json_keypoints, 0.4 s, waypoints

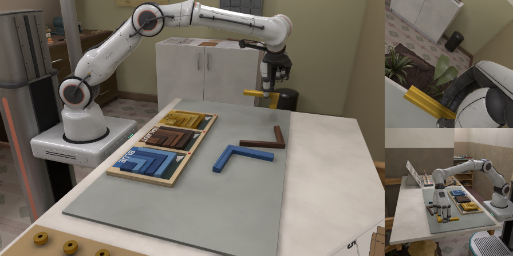R 692 333 88, 1 1 -100, 3 100 1, 19, tips 22 46 176, 34 86 177, 9 86 177, -14 60 80, -31 60 73. Base. Camera 767 -878 472, -28 86 -42, 95 31 0
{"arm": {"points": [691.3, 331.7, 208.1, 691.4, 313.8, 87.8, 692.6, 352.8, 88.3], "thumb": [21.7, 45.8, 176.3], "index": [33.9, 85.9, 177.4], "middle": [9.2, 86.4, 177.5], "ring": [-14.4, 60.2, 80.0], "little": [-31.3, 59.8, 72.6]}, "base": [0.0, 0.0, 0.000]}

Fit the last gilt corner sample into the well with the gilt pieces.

{"arm": {"points": [567.7, 255.7, 216.3, 567.3, 245.2, 96.2, 567.7, 269.2, 96.4], "thumb": [22.8, 66.3, 169.5], "index": [32.5, 77.2, 174.6], "middle": [8.2, 77.5, 174.1], "ring": [-14.7, 60.6, 79.9], "little": [-30.8, 59.7, 72.4]}, "base": [-0.1, 0.0, 0.000]}
